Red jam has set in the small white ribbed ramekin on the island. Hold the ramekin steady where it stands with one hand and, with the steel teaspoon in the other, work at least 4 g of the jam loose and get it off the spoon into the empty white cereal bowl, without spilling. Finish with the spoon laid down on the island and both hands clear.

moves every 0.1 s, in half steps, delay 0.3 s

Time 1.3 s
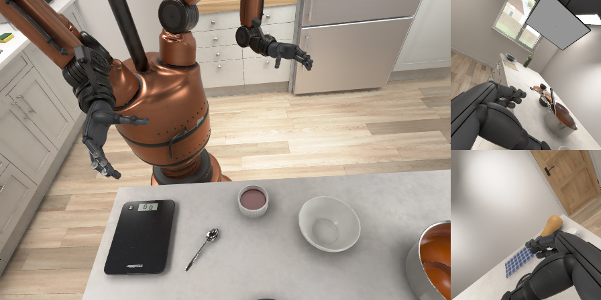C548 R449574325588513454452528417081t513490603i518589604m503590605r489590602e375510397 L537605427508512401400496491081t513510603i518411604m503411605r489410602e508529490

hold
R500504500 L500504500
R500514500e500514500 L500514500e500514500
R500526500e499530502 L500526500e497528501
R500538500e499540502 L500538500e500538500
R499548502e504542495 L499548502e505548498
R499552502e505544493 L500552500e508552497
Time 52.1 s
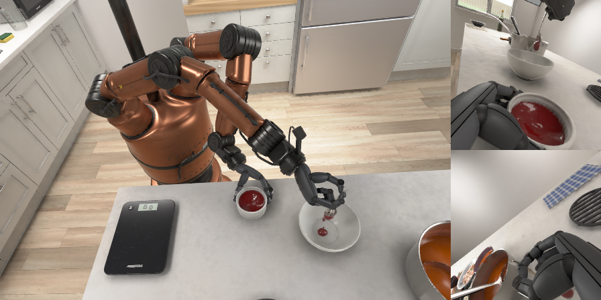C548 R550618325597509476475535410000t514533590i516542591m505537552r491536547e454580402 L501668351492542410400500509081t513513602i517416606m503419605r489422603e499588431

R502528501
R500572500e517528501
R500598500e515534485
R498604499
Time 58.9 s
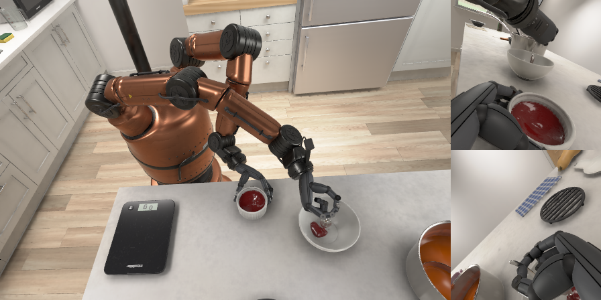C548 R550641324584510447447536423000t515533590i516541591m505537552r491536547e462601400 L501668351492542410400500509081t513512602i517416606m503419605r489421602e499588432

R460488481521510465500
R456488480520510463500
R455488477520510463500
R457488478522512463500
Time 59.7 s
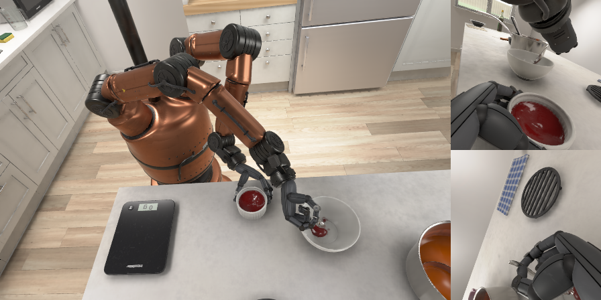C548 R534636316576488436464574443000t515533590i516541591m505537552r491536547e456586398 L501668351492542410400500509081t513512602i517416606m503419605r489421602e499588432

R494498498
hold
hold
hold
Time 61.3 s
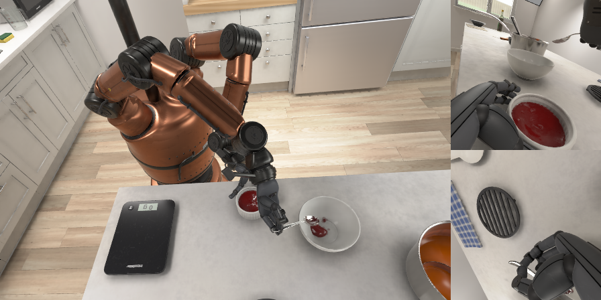C548 R510632309541504409490600501000t515533590i516541591m505537552r491536547e436569386 L501668351492542410400500509081t512527593i518396595m503397597r489400597e499588432

R390518498546498515500
R391518496544498514500
R393520497544498514500
R401524498544498514500
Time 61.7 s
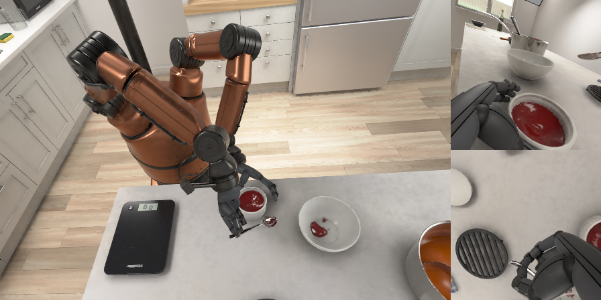C548 R486637309539538416481592533000t515533590i516541591m505537552r491536547e416563375 L501668351492542410400500509081t512525595i518398596m503396596r489397594e499588432

R418534499541500510500
R441546497536500508500e468536457
R464560498528500505500e477550451
R482570497523502503500e487560453
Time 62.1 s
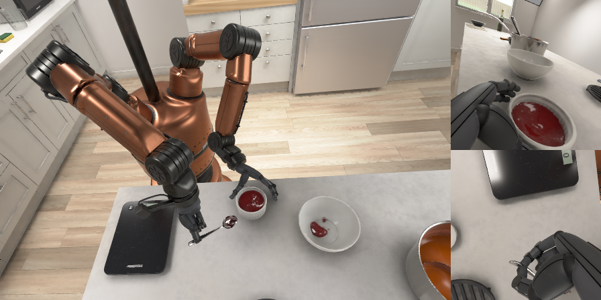C548 R464642309535567434472575560000t515533590i516541591m505537552r491536547e403565368 L501668351492542410400500509081t512524595i518398596m503396596r489397594e499588432

R492574499521502502500e499564456
R496572498521502502500e502566460
R498562499514502502500e504556469
R498552499510502502500
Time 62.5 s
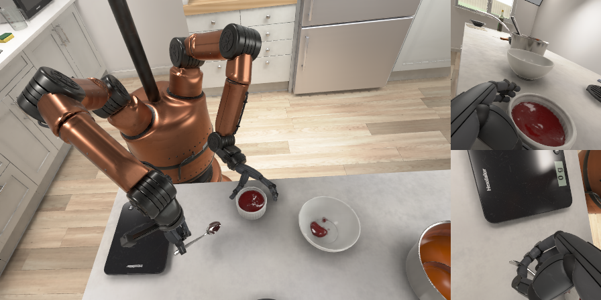C548 R457657309532580449470559575000t515533590i516541591m505537552r491536547e400577358 L501668351492542410400500509081t512524595i518398596m503396596r489397594e499588432

R499538502
R501526503
R499518502
R500514500
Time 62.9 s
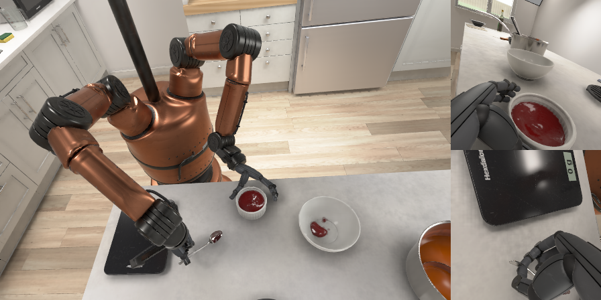C548 R457670309530586458470551581000t515533590i516541591m505537552r491536547e401587353 L501668351492542410400500509081t512524595i518398596m503396596r489397594e499588432

hold
hold
hold
hold
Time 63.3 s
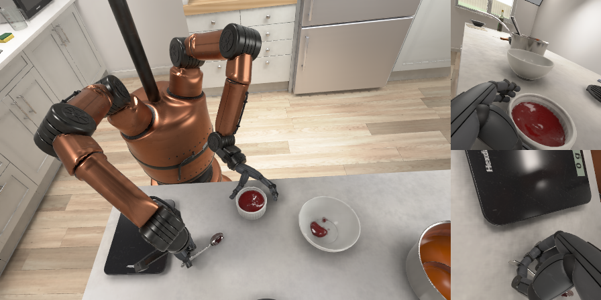C548 R457674309530585457470551581000t515533590i516541591m505537552r491536547e401588352 L501668351492542410400500509081t512524595i518398596m503396596r489397594e499588432

hold
R499498502
hold
hold
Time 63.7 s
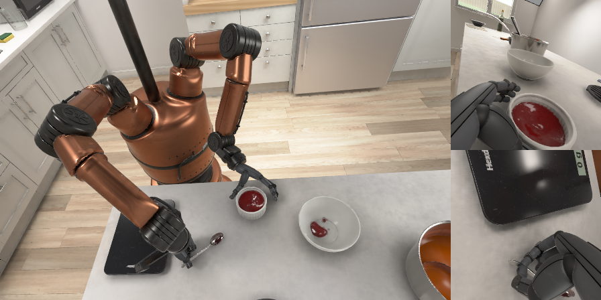C548 R457674309530585457470551581000t515533590i516541591m505537552r491536547e401588352 L501668351492542410400500509081t512524595i518398596m503396596r489397594e499588432

hold
Rt501505498i501494497 L501494513
Rt500499500i500499500 L502490527
Rt500498500i499502500 L504486538
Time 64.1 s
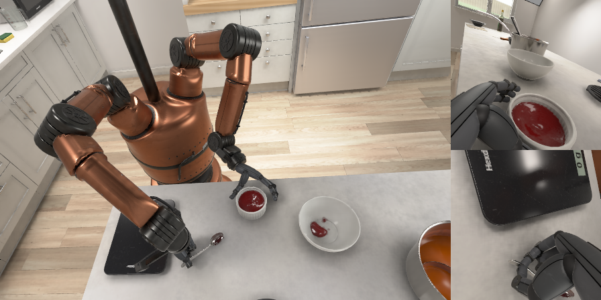C548 R457674309530585457470551581000t515533590i516541591m505537552r491536547e401588353 L501668351492542410400500509081t512524595i518398596m503396596r489397594e499588432

Rt500496500i499504500 L503482545
Rt500491500i498513500m500500502r500499502 L504476549
Rt499484500i498520499m500499506r500498505 L505470552
Rt499489500m500499507r500498506 L505456556
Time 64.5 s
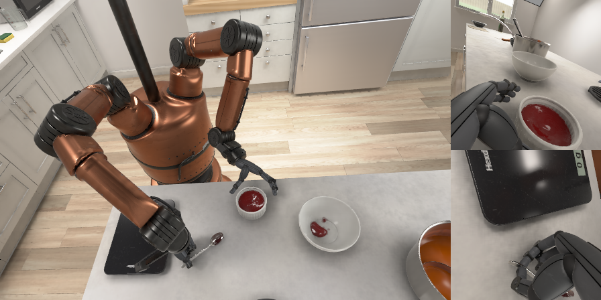C548 R457674309530585457470551581000t515530590i516543592m505537552r491536547e401588353 L502666358492542410400500509081t512524595i518398596m503396596r489397594e501584436

Rt499495500i498515500m500499506r500499505 L505446561
Ri499511501m500500504r500500504 L506438565
Rt500501500i498510501m500500503 L506436565
R496500505i498509502r500500502 L505442556
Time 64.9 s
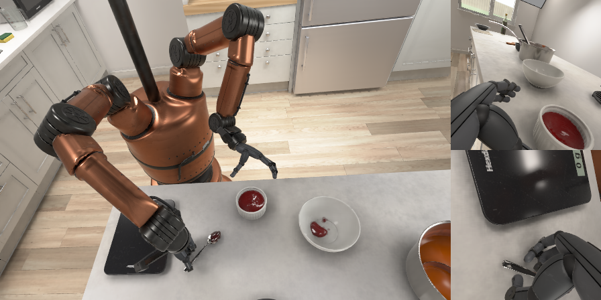C548 R457673309530585457470551581017t514517591i514557590m505536558r491534552e401588353 L503658370492542410400500509081t512524595i518398596m503396596r489397594e502574446

R494494508 L502456542
R494486508i499505502 L502476522
R494476510i500500501 L501492507
R490464513i501494500
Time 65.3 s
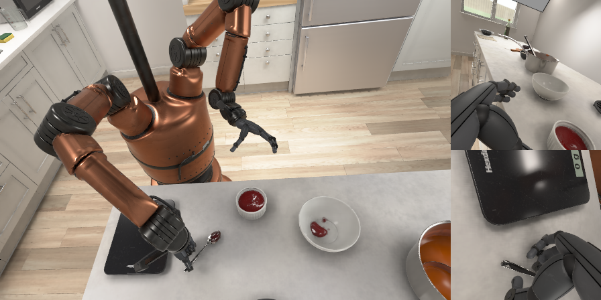C548 R456672309530586458470550581020t514518591i513565591m505536562r491534555e401587353 L504645383492542410400500509081t512524595i518398596m503396596r489397594e499561460

R488454519i501493500
R486440524
R484428528
R483422530
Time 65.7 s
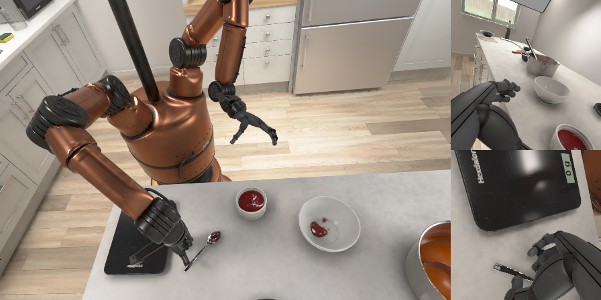C548 R455666312530585457470551581020t514518591i513565592m505536562r491534555e397581356 L504643384492542410400500509081t512524595i518398596m503396596r489397594e499560462

R481422531
R485432526
R489448521
R495472511
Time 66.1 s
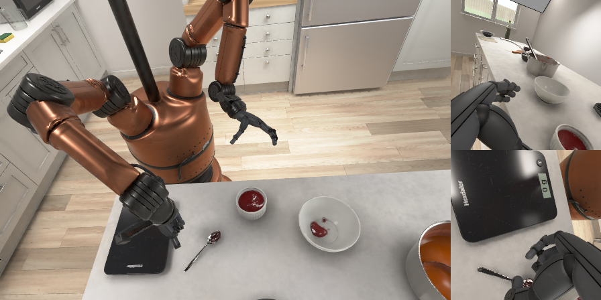C548 R451651318530585457470551581018t514518591i514561592m505536562r491534555e391569362 L504643384492542410400500509081t512524595i518398596m503396596r489397594e499560462

R498490504
hold
hold
hold
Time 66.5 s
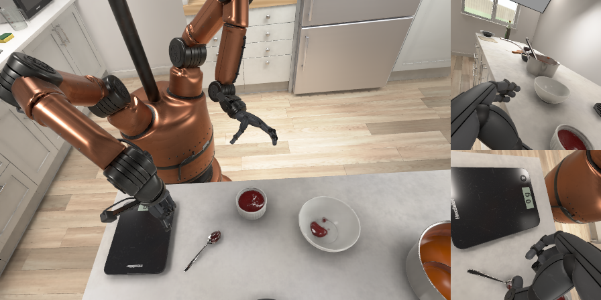C548 R449641322530585457470551581018t514518591i514561592m505536562r491534555e389565366 L504643384492542410400500509081t512524595i518398596m503396596r489397594e499560462

hold
hold
hold
hold
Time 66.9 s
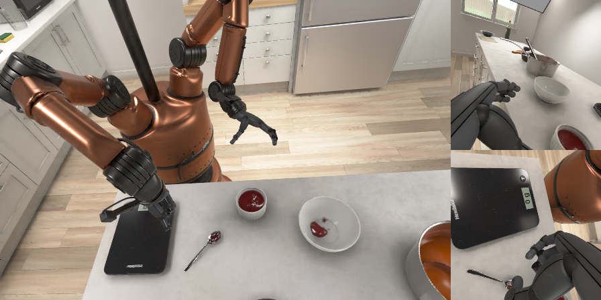C548 R449641322530585457470551581018t514518591i514561592m505536562r491534555e389565366 L504643384492542410400500509081t512524595i518398596m503396596r489397594e499560462

hold
hold
hold
hold
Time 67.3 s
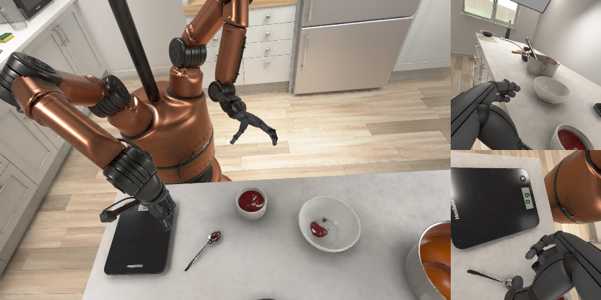C548 R449641322530585457470551581018t514518591i514561592m505536562r491534555e389565366 L504643384492542410400500509081t512524595i518398596m503396596r489397594e499560462

hold
hold
hold
hold
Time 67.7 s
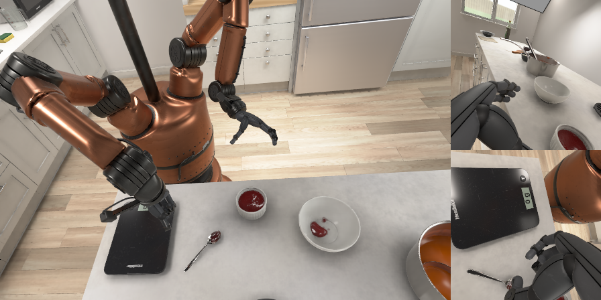C548 R449641322530585457470551581018t514518591i514561592m505536562r491534555e389565366 L504643384492542410400500509081t512524595i518398596m503396596r489397594e499560462

hold
hold
